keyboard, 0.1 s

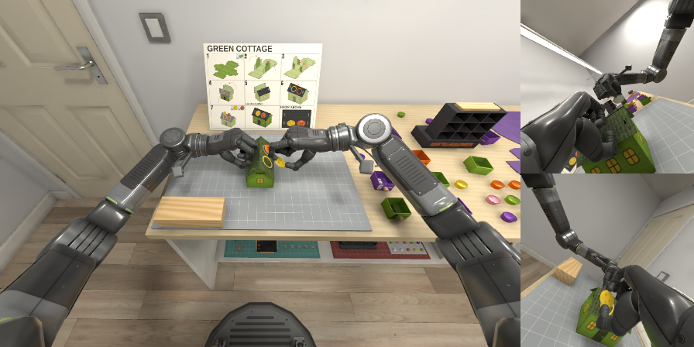R 48 373 358, -58 81 4, -81 -58 6, 16, tips 17 25 107, 18 67 108, 7 45 65, -10 42 57, -21 41 53. L -13 398 396, 79 62 -2, -62 79 1, 0, tips 17 -25 106, 20 -35 73, 6 -43 74, -10 -40 66, -22 -39 59. Base. Head 0 45. Camera 493, 0 76 65, 100 0 0

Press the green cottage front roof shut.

R> a4 f2 w8 j3 x15
